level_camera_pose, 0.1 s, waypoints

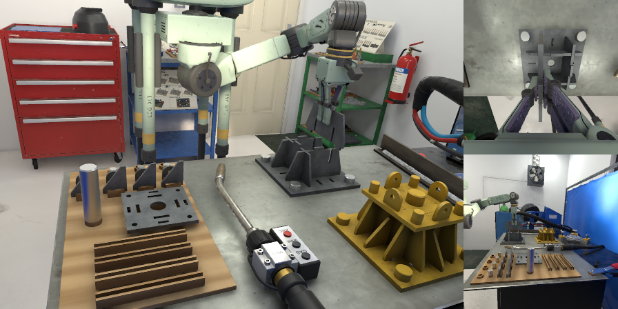R 272 257 872, 0 100 0, -94 0 -35, 6. Base. Camera 432, 3 40 91, 100 -8 0
R568564468500600500406500465006 B500500500

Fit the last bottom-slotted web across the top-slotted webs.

R569567469500600500406500466000 B499500500
